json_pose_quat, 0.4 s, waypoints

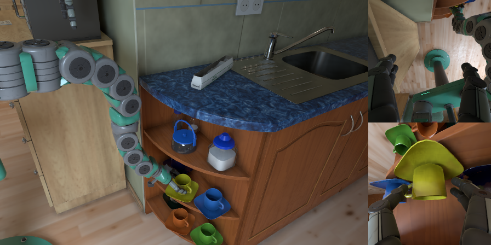R 693 -438 55, 60 -37 -71, 53 85 0, 86, tips 0 -53 146, 12 51 147, -12 51 147. L 528 -78 719, 0 0 -100, -47 -88 0, 126, tips 0 75 145, 12 -74 147, -12 -74 147. Camera 1 -908 928, 69 47 -55, 58 -81 5
{"right": {"position": [0.693, -0.438, 0.055], "rotation": [0.366, 0.255, 0.889, -0.104], "gripper": 0.086, "thumb": [0.000, -0.053, 0.146], "index": [0.012, 0.051, 0.147], "middle": [-0.012, 0.051, 0.147]}, "left": {"position": [0.528, -0.078, 0.719], "rotation": [0.000, 0.970, -0.243, 0.000], "gripper": 0.126, "thumb": [0.000, 0.075, 0.145], "index": [0.012, -0.074, 0.147], "middle": [-0.012, -0.074, 0.147]}}

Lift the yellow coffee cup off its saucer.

{"right": {"position": [0.698, -0.440, 0.051], "rotation": [0.366, 0.255, 0.889, -0.103], "gripper": 0.076, "thumb": [0.000, -0.047, 0.146], "index": [0.012, 0.042, 0.147], "middle": [-0.012, 0.042, 0.147]}}
